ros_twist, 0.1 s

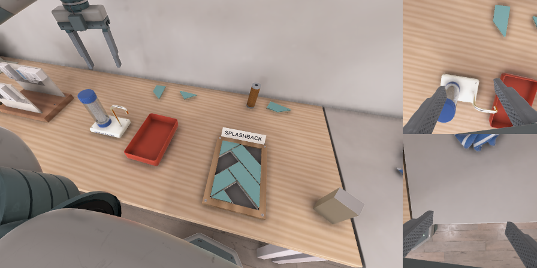R 446 -579 271, 0 0 -100, 0 -100 0, 128. L 504 574 247, 0 0 -100, 46 -89 0, 85. Base. Head 24 52. Camera 121 31 576, 56 25 -79, 41 -91 0

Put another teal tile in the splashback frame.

right_twist: {linear: {x: 0.002, y: 0.007, z: 0.003}, angular: {x: 0.00, y: 0.00, z: 0.00}}
right_gripper: {position: 0.128}
left_twist: {linear: {x: 0.001, y: 0.007, z: -0.004}, angular: {x: 0.00, y: 0.00, z: 0.00}}
left_gripper: {position: 0.085}
cmd_vel: {linear: {x: 0.110, y: 0.209}, angular: {z: -0.54}}
head: {pan: 0.00, tilt: 0.00}
